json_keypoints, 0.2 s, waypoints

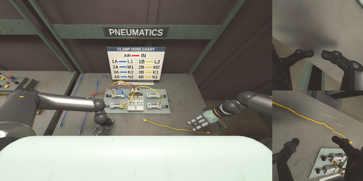R 281 -437 141, -15 37 -92, -38 84 40, 75, tips 0 -52 145, 23 102 129, 0 40 147, -23 103 129. L 269 226 56, -3 10 -99, 57 -82 -10, 14, tips 0 17 129, 23 -100 131, 0 -15 130, -23 -102 129. Base. Head 0 57. Camera 123 -1 818, 54 0 -84, 0 -100 0
{"right": {"points": [298.3, -481.7, 251.1, 298.5, -476.8, 122.2, 262.6, -397.8, 159.9], "thumb": [0.0, -51.8, 145.0], "index": [23.0, 102.2, 129.3], "middle": [0.0, 40.4, 146.5], "ring": [-23.0, 103.0, 128.9]}, "left": {"points": [272.3, 214.0, 175.2, 278.6, 212.5, 54.1, 259.4, 240.2, 57.5], "thumb": [0.0, 16.7, 128.6], "index": [23.0, -100.0, 131.5], "middle": [0.0, -14.9, 130.2], "ring": [-23.0, -102.0, 129.4]}, "base": [0.0, 0.0, 0.000], "head": [0.000, 0.999]}

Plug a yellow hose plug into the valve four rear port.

{"right": {"points": [315.6, -429.8, 277.4, 294.8, -396.0, 159.5, 302.6, -340.1, 192.2], "thumb": [0.0, -38.3, 145.1], "index": [23.0, 102.0, 129.7], "middle": [0.0, 22.6, 146.6], "ring": [-23.0, 102.9, 129.0]}, "left": {"points": [291.1, 120.5, 178.1, 299.5, 118.7, 57.2, 274.3, 141.6, 59.9], "thumb": [0.0, 16.8, 129.1], "index": [23.0, -102.8, 129.7], "middle": [0.0, -15.2, 130.3], "ring": [-23.0, -102.9, 128.4]}, "base": [0.1, 0.1, 0.000]}
